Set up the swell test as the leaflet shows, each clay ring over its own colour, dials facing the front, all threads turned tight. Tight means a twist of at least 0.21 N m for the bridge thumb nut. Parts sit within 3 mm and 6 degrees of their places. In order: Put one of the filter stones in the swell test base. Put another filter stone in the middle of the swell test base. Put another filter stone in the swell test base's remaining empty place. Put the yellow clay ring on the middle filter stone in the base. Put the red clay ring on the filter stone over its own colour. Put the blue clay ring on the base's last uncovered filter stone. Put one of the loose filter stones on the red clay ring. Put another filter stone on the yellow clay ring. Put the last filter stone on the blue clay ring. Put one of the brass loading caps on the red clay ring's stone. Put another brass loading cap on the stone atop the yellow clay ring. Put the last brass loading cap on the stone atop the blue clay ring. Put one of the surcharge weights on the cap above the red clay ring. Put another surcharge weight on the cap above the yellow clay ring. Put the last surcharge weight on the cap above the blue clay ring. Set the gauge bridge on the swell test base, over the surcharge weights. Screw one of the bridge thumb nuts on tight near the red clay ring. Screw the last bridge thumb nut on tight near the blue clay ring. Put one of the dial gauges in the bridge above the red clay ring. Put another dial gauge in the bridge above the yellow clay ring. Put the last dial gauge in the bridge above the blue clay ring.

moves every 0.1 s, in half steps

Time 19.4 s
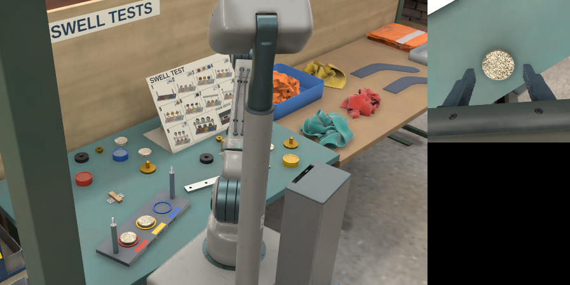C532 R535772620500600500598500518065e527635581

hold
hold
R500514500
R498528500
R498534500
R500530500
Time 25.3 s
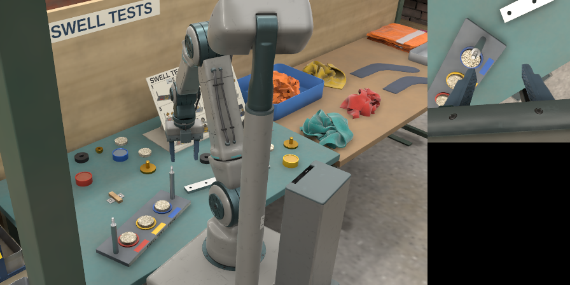C532 R485737610500600500598500518062e500615549

R606518569
R606526569500500500503e533522561
R606530567
R604530569
R604530569
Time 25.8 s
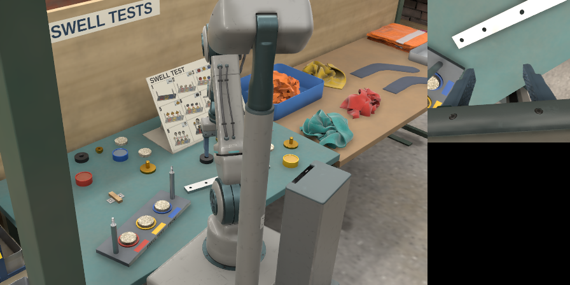C532 R509742626500600500598500518065e508621564

R604530569500500498503
R604528567
R604530567
R604528567502500500500
R604530567502500500503
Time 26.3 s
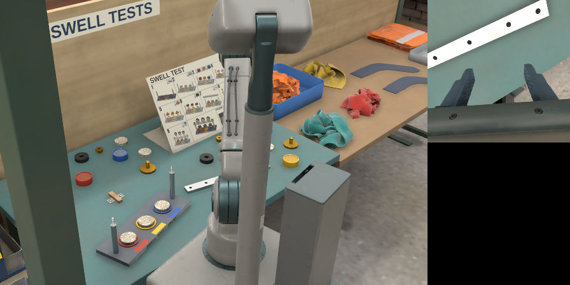C532 R539750645500600500598500518071e520632580

R604530569
R604530569
R604530569
R602534567500500500503
R600542566
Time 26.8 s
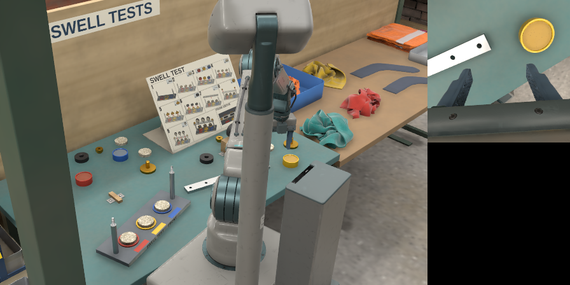C532 R565759662500600499598500518074e534650593

R594548560
R572552546
R545550530
R519532514
hold
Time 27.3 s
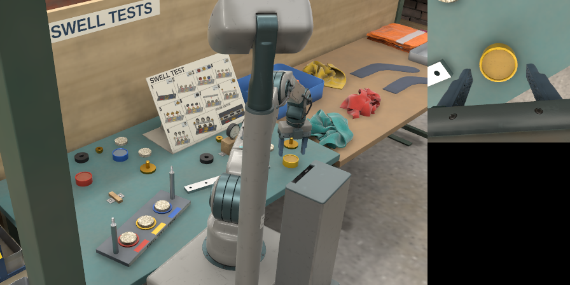C532 R578769670500600499598500518074e545669600

hold
hold
hold
R500518500
R498536500
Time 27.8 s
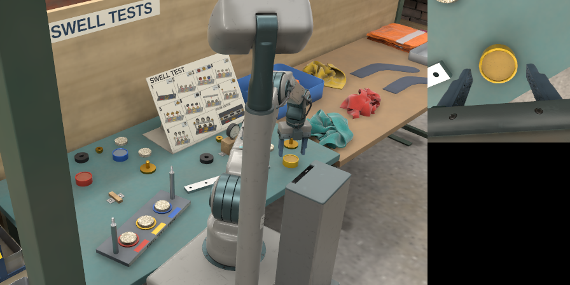C532 R578771670500600500598500518074e545669600

R498546500
R498538502
R500524500
hold
hold
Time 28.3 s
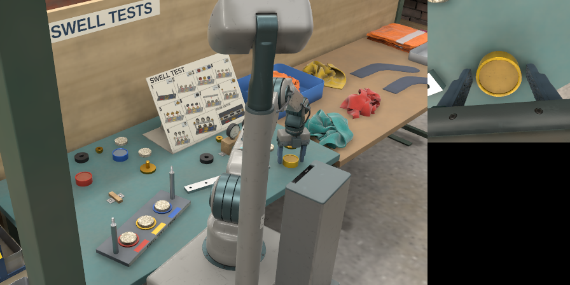C532 R578778670500600500598500518074e545674602

R500500498500500500473
hold
hold
hold
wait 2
R489478487
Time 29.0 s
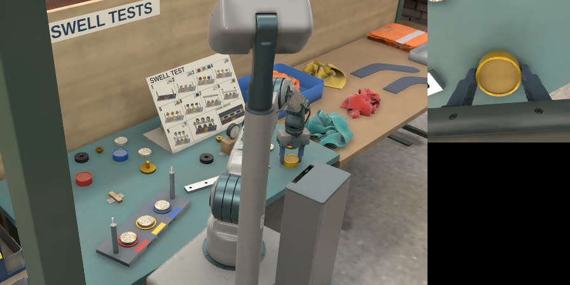C532 R578778670500600499598500518058e545674602

R473458470
R447450444
R427460418
R413472405500500500500
R411478401
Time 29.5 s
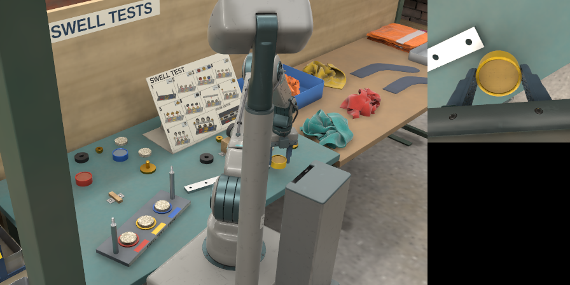C532 R562769653501600501598499518058e537653594

R409486402
R409488404
R405488406
R403486406
R400486410
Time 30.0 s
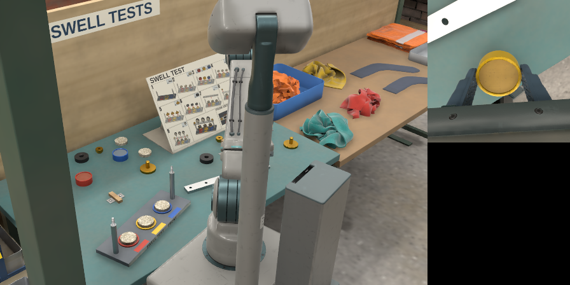C532 R539766629501600501598499518058e524635583

R398488413
R396488417
R395488419
R393486421
R391488423
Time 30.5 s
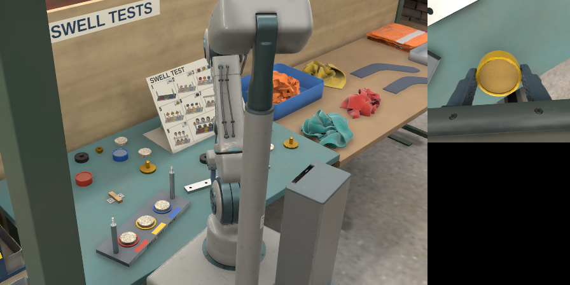C532 R512763609500600500598499518058e509626571

R389488427
R388488432
R386486436
R384488436
R382488438
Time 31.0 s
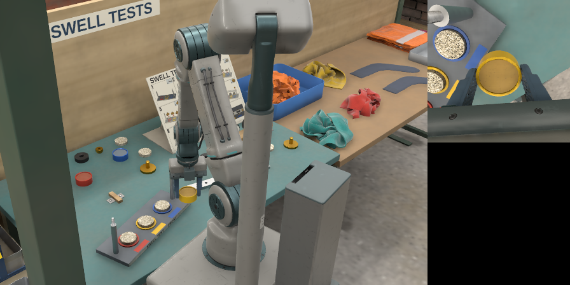C532 R486760594500600501598500518058e493621558

R380492440
R381498442
R385508444
R410522456
R439532471
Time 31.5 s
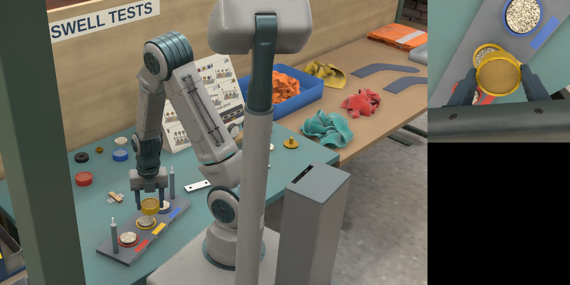C532 R456762579501600500598499518058e476623547

R471526486
hold
hold
hold
hold
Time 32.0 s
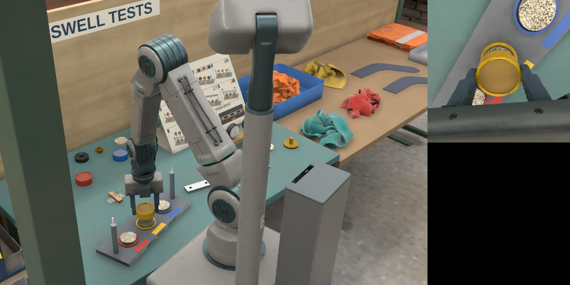C532 R454765578500600500598500518058e473625548

R500512502
R500526502
R500532502
R500526500
R502518500
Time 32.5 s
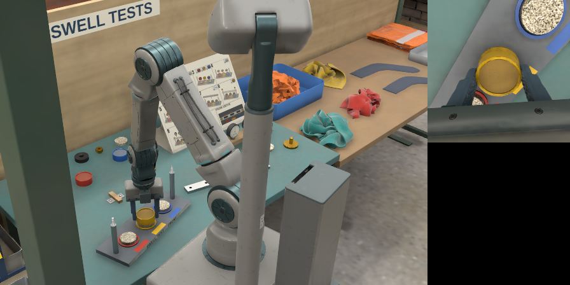C532 R454771578500600500598500518058e470629552

R500512500500500500511
hold
hold
hold
hold
hold
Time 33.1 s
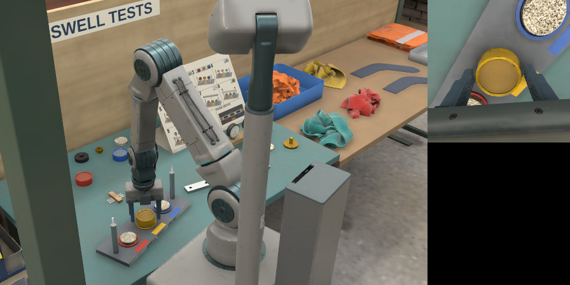C532 R454772578500600500598500518069e469630553

R500472500
R500440500
R496404498500494500500
R490388499500488500500
R474390500500472500500
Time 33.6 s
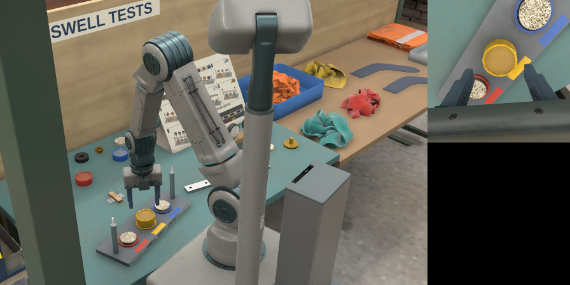C532 R453755578500600500598500522069e478620542

R464406501500458500500
R460434501500452498500
R464460503500460498500
R478484502500476500500
hold
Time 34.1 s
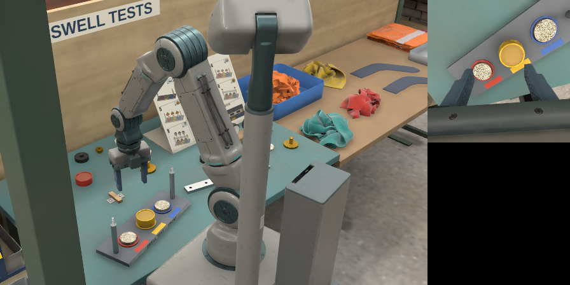C532 R444740579500600501585499552069e485616536

hold
hold
hold
B499500498
B498500492
B496500481
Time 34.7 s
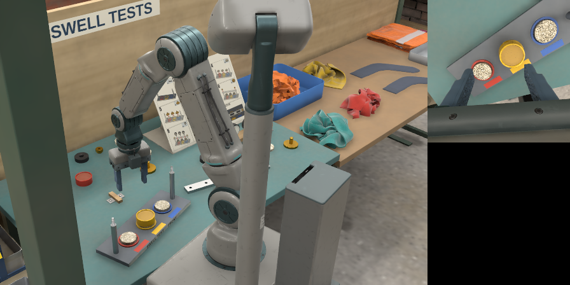C532 R445740579500600500585500552069e485616536

B493500469
B490500459
R502498502 B487501451
B486501443
B484501436
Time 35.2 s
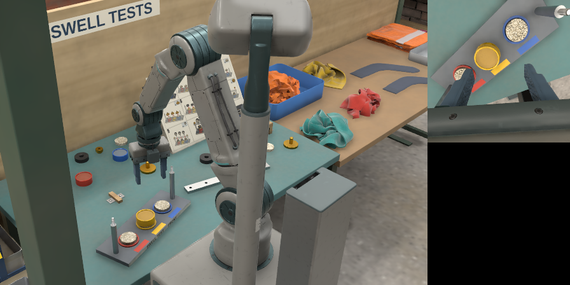C532 R461740587500600500592500539069e494616539

R502500500 B482501430
B480501423
B479502418
B479502414
B479502413
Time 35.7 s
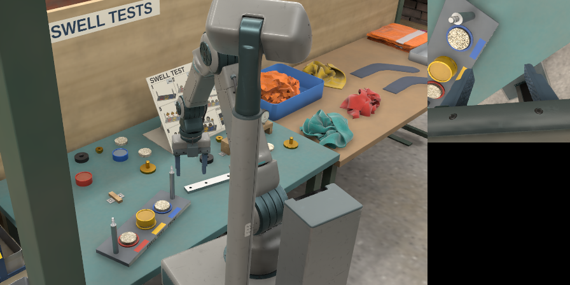C532 R488740595500600500599500516069e511615540

B478502412
R500500500 B478502412
B478502413
B479502417
B480502421
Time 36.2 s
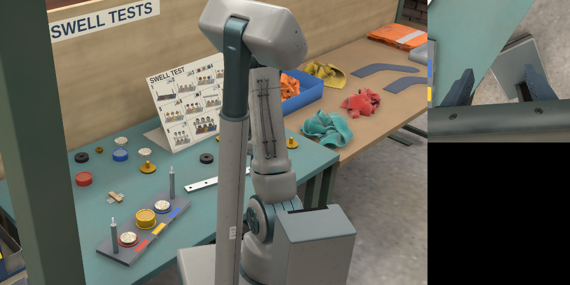C532 R525740596500600500599500485069e530616537

B481502427
B483502432
B484501440
B487501447
R498500500 B489501456
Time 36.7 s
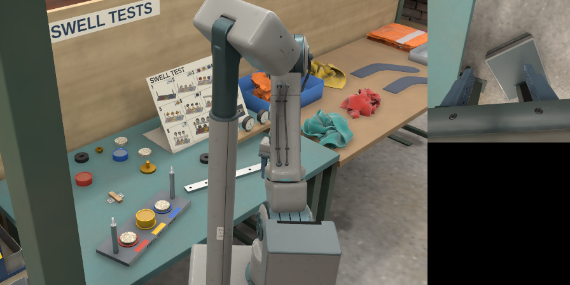C532 R554740588500600500592500462069e543616530

B491501464
B493501474
B496501485
R498500500 B500501494
B506501499
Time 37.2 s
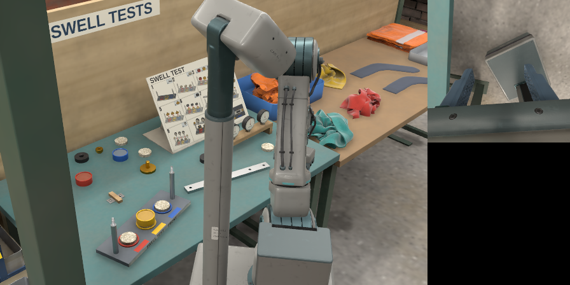C532 R564740583500600500588500453069e548615527

B514501500
B524501499
B533500497
B542500494
B549500494
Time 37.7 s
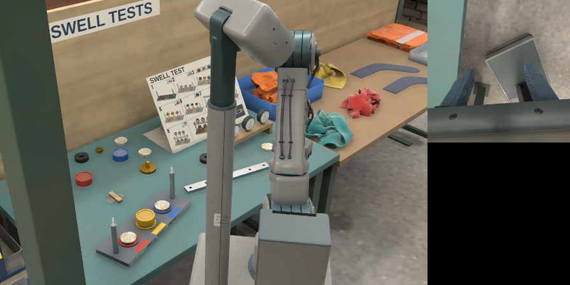C532 R565740596500600500589500454069e549615540

B556500496
B561500496
B567499496
B571499496
B574499497
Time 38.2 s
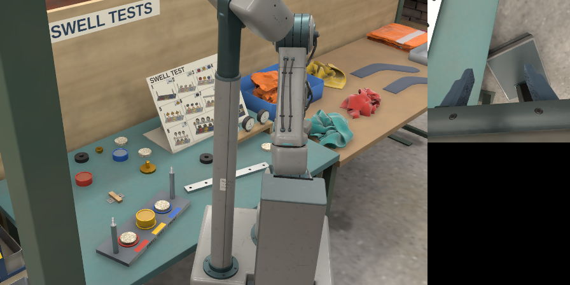C532 R569740627500600500588500453069e552615571

B575499499
B576499499
B575499500
B574499500
B571499501
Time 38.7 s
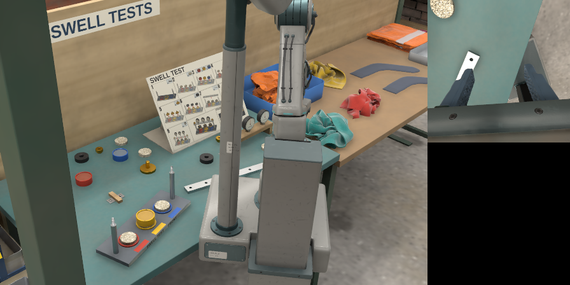C532 R573740662500600500588500453069e557615609

B566500501
B561500502
B555500502
B548500500
B539500500
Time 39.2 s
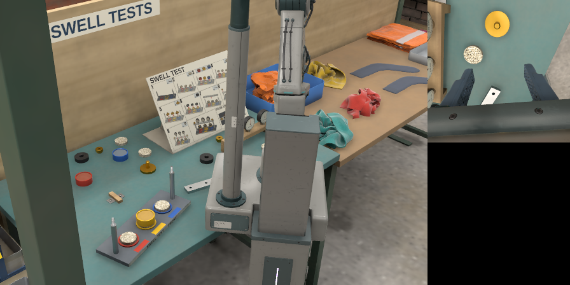C532 R577740695500600500588500453069e560615639

B531500500
B522500500
B514500500
B505500501
B500500507
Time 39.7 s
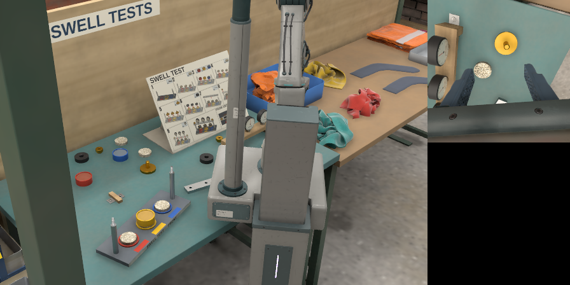C532 R578740705500600500588500453069e562616649

B499500515
B500500526
R498500502 B500500535
B500500544
B500500551
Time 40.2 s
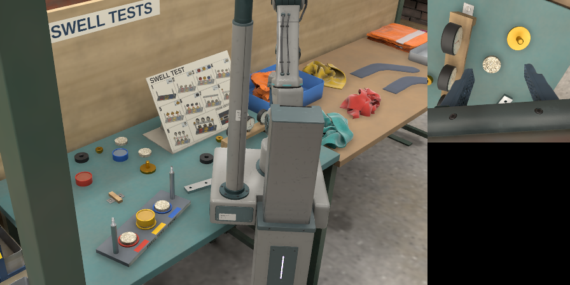C532 R568740706500600500592500461069e557615649

R498500500 B500500558
B500500564
B500500571
R500500500500498500500 B500500577
R500500500 B500500581
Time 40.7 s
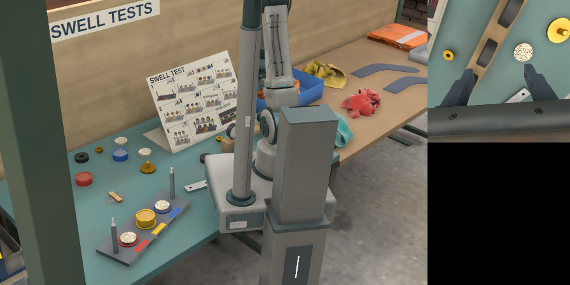C532 R545740706500600500598500480069e544616647

B500500585
B500500587
B500500590
B500500590
B500500591
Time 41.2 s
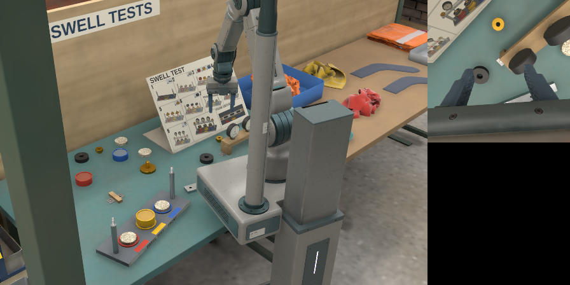C532 R509740695500600500599500514069e529616640

B500500589
B500500587
B500500584
B500500580
B500500575
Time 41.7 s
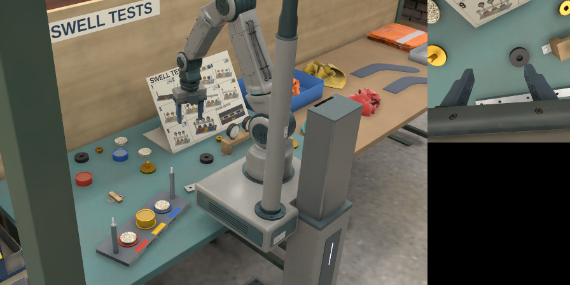C532 R484740678500600500592500540069e517616629

B500500569
B500500562
B500500555
B500500547
B500500539
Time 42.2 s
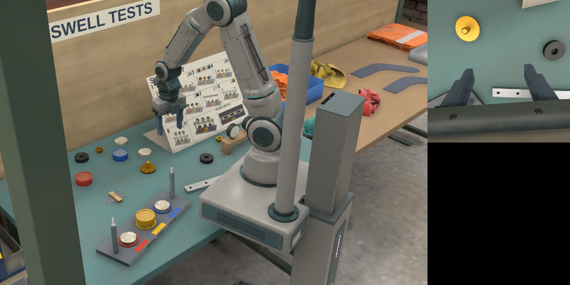C532 R466740658500600500579500561069e510616619

B500500530
R502500502 B500500521
R502500502500502500500 B500500512
hold
R500500502
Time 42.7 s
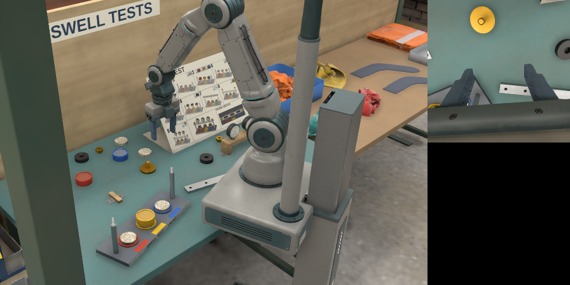C532 R462740652500600501576500565069e509615616

hold
hold
hold
R475508494500492500500
R445516489500484500500
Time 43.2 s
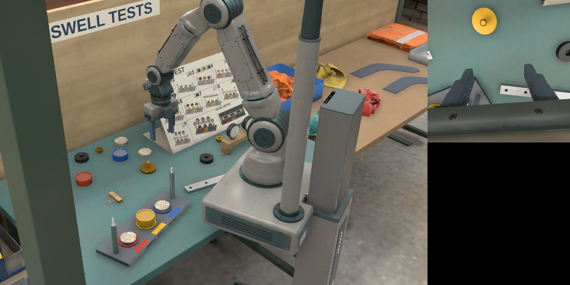C532 R461740652500600500575500567069e508616616

R412528482500476500500
R394534477500470500503
R383536474500466500500
R379536474500466500500
R379536474500466500500
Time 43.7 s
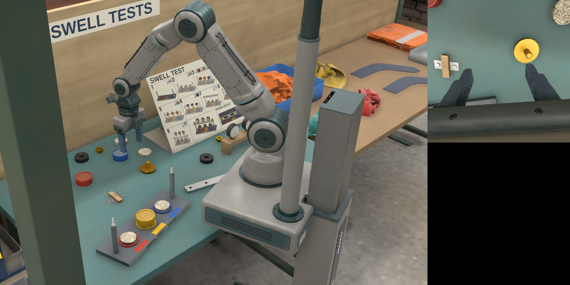C532 R432750646501600501553499585072e490627618

R381538474500466502500
R381540472500464502500
R383542474500466502503
R385548476500468502500
R394554479500470502500
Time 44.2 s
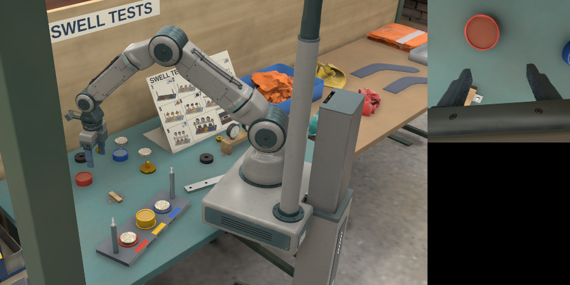C532 R402760639500600501526499597075e471646619

R420556485500476502500
R449552490500486502500
R478532498500494502500
hold
R500500502
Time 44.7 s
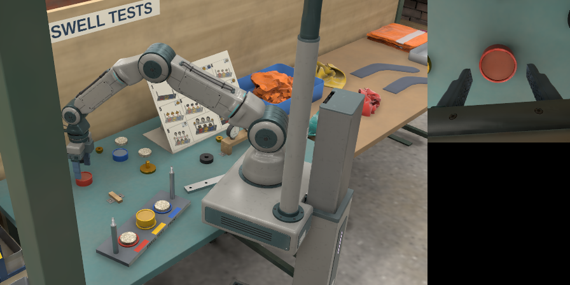C532 R393769638500600501516499599075e463659620

R502498500500500500500
hold
hold
R500518500
R500536500
R500546500
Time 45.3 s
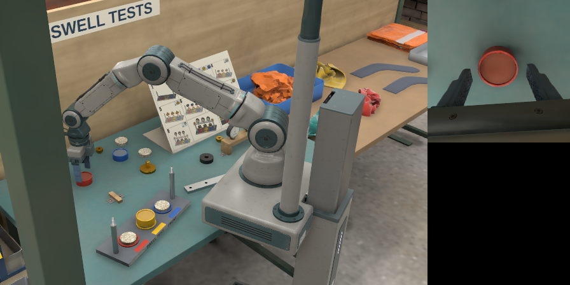C532 R393774637500600501516499599075e462661620

R500540500
R500524500
hold
hold
R500498500500500500472
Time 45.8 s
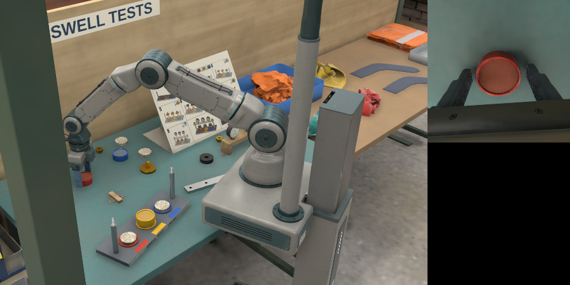C532 R393778637500600501516499599075e460665620

hold
hold
hold
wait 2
R507480489500498500500
R518462472500494500500
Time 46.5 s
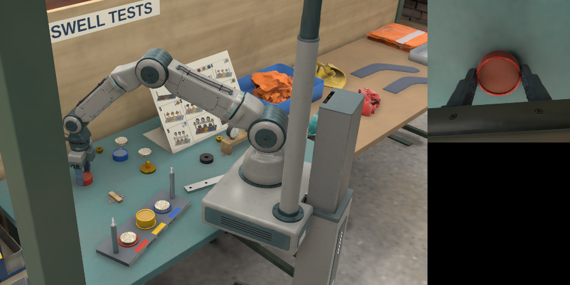C532 R393777637500600500516500599058e460664620

R535450443500490500500
R551456417500484500500
R562464400500482500500
R565472398500480500500
R565478398500480498500
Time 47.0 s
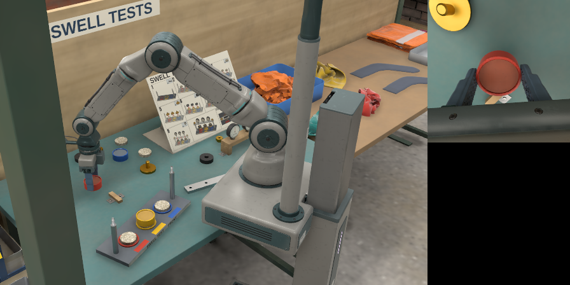C532 R407767614499600501501499600058e468647610

R566480400500480498500
R565480398500480498500
R565480398500480500500
R565482398500480500500
R565482398500482500500
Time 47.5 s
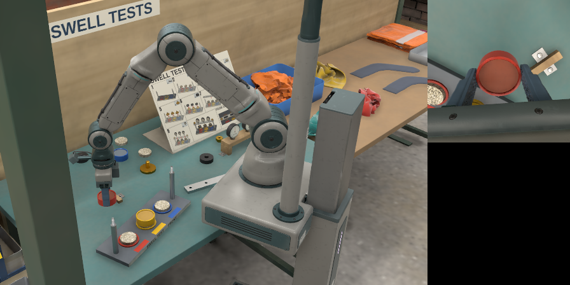C532 R423762589499600501484499599058e477636597

R565482396500482500500
R565484396500480498500
R565494398500480498500
R562504404500482500500
R550518423500486500500
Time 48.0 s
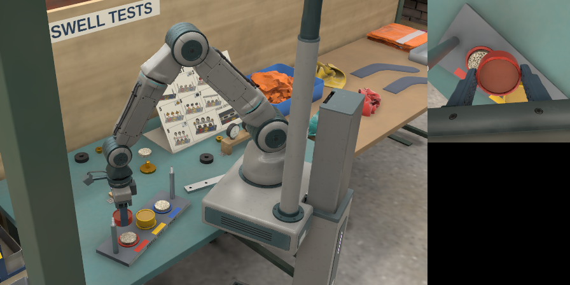C532 R438761565500600501470499595058e485630584

R532526449500490500500
R516522477
R503508494498498500500
hold
hold
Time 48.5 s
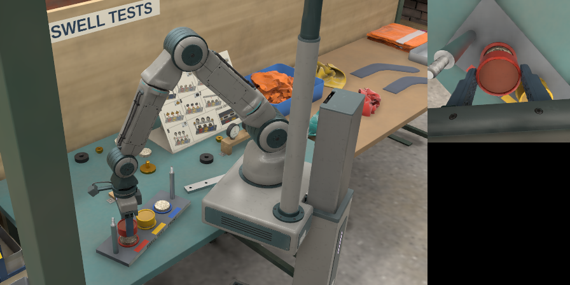C532 R442764559499600500465500594058e485632579

hold
R502514500
R502526500
R500532500
R498524498
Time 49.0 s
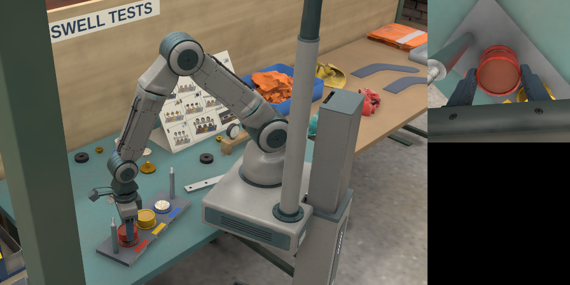C532 R442770558500600500465499594058e483634578

R500518500
R500512500500500500510
hold
hold
hold
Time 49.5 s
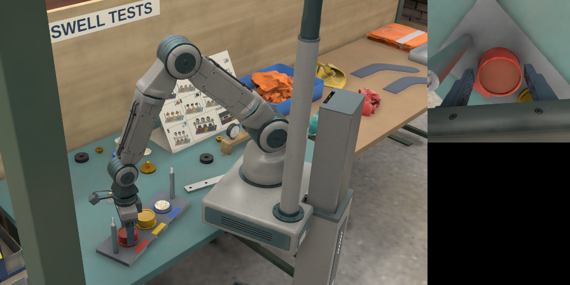C532 R442772558500600501465499594068e481636577

hold
hold
hold
R500470504
R499440512
R492424543
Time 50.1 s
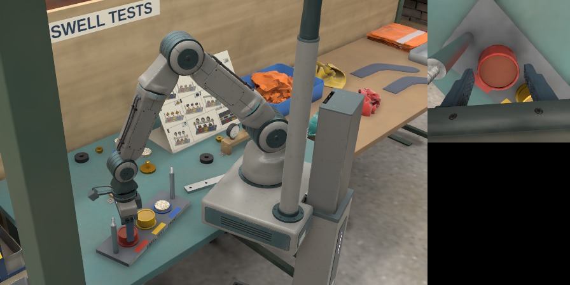C532 R442766559500600500465499594068e484633580

R485434580
R476456611
R475478625500500500503
R475494629
R475502629
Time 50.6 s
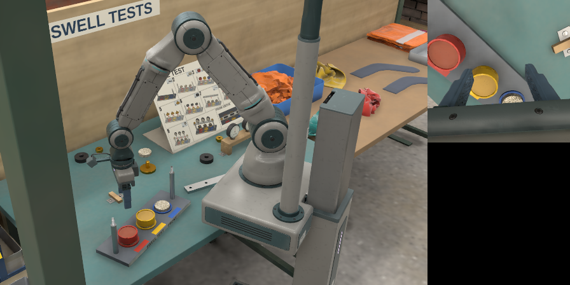C532 R437756585499600500465500594071e488626597

R475506627
R473508627
R475508627
R475508629
R475508629
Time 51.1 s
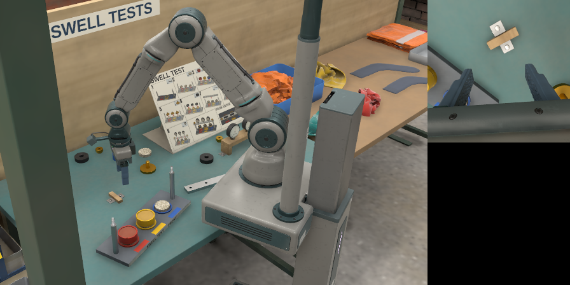C532 R431758617500600500465500594071e485630614

R475508629
R473508629
R475508627500500500503e489532561
R475508627
R475510627
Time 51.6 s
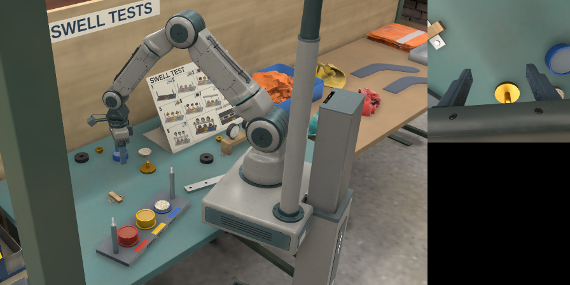C532 R424760650500600500465500594074e482638631

R475518627
R476528619
R482538592
R487542559
R494530527
